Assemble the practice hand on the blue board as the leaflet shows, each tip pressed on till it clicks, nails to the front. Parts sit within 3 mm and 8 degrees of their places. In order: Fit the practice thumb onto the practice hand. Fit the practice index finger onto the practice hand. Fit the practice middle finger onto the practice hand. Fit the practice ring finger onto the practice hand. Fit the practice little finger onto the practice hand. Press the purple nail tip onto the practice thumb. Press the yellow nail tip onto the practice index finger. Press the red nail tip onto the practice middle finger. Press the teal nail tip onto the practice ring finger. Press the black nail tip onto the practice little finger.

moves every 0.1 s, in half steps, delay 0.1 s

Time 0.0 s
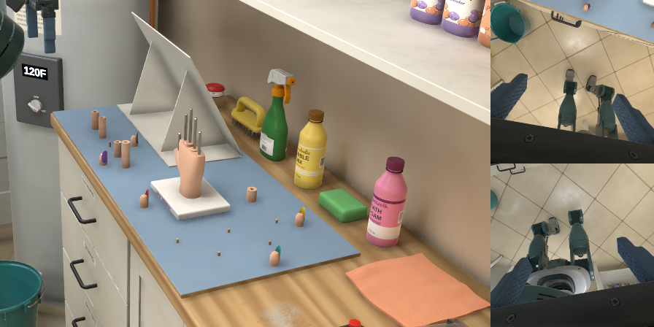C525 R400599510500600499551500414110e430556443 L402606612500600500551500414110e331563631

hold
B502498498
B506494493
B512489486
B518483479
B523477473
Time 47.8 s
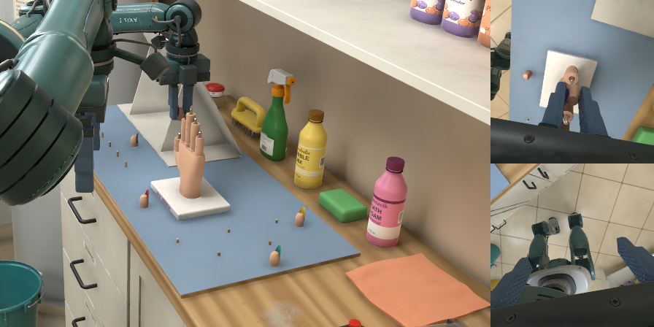C525 R458599453499600499512500401110e459556379 L476639604500600500589500546018e403596616

L500506498502500500500
L501526496503500497500
L501540496503498495500
L501536496
L502524500
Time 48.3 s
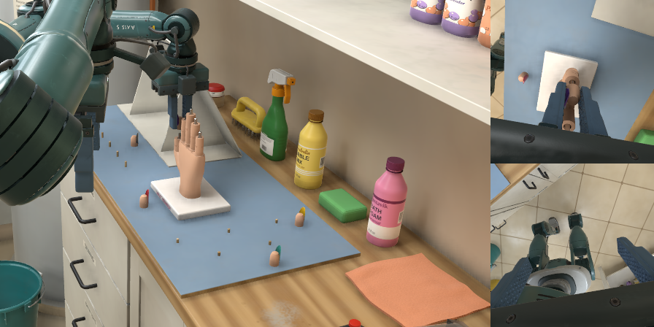C525 R458599453499600499512500401110e459556379 L477644603502600502588497547018e402597616

L500520500
L500518500
L498520500
L498520500
L498518500
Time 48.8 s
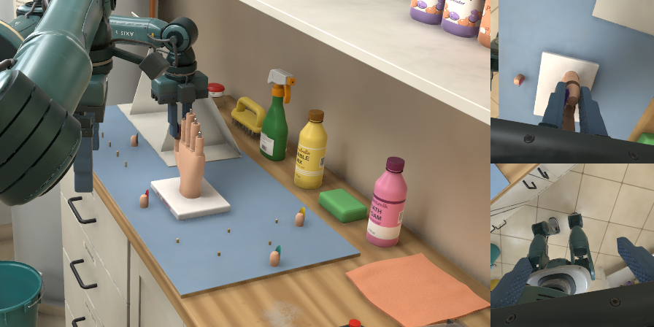C525 R458599452500600500512500401110e459556379 L477648603503600502588496547018e402598616

L498514499
L500500498
L500494498
hold
hold
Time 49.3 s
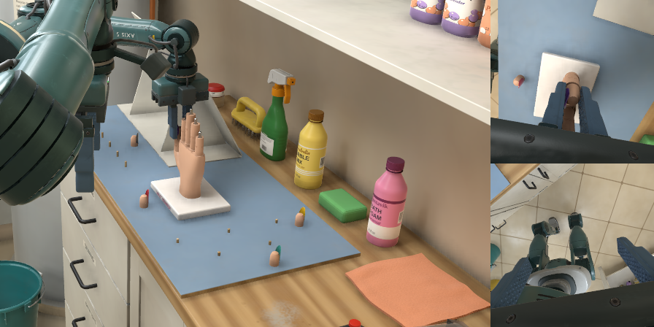C525 R458599453499600499512499401110e459556379 L477649603502600502588497547018e402598616

L500498498
hold
hold
hold
L500500500
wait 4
L500500500500500500511
hold
hold
hold
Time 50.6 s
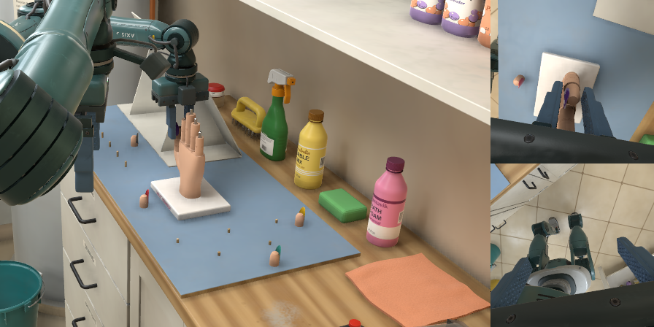C525 R458599453499600499512500401110e459556379 L477649603502600502588497547029e402598616

L500488500500500500511
L500462500
L509436504501502498500
L527416516505504495500
L548440528508506490500
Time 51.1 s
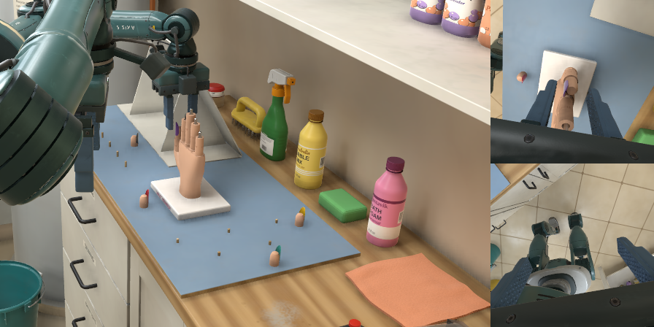C525 R458599453499600499512500401110e459556379 L478641604503600502588496547040e403597616

L572504534511506485500
L588554524511500485500
L593570494505488488500
L593564461498474490500
L590552437490464494500
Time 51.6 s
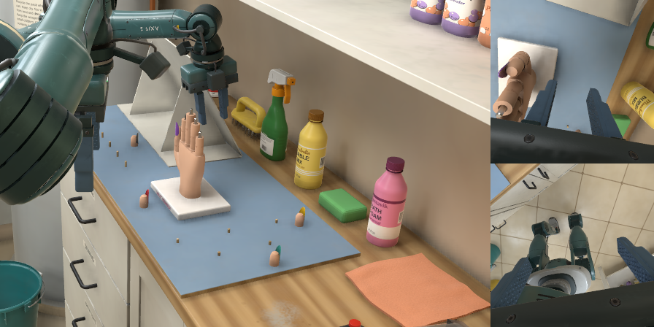C525 R458599453499600499512499401110e459556379 L497643609514599509587484547040e416599614

L583542425487462499500e590518462
L583538418487464499500e588514456
L585534416487470499500
L583530416490478500500
L585530418491490498500
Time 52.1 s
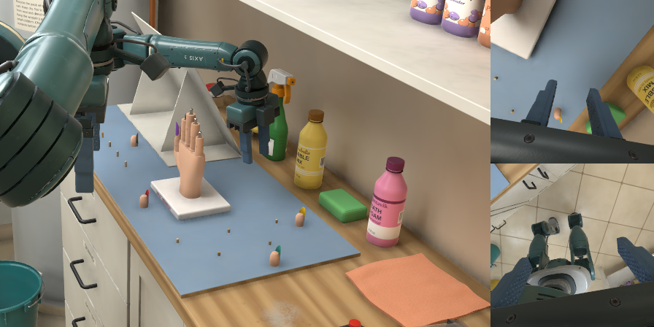C525 R458599453499600499512499401110e459557379 L521654589513599503567489573040e440604603

L586530422493504498500
L574530433495512497500
L551534455497510497500
L529532475497506497500
L512518491
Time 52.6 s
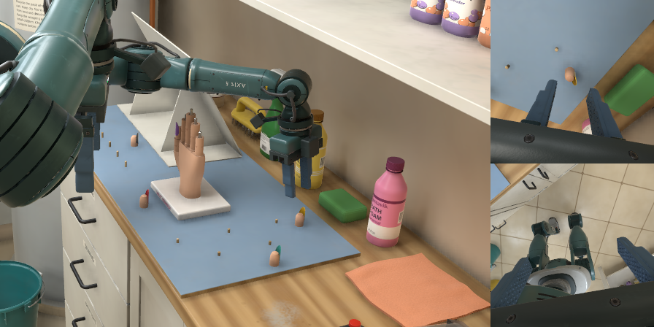C525 R458599452499600499512500401110e459556379 L541662570514599496568493573040e459608584

hold
hold
L500516500
L500534500
L498546500
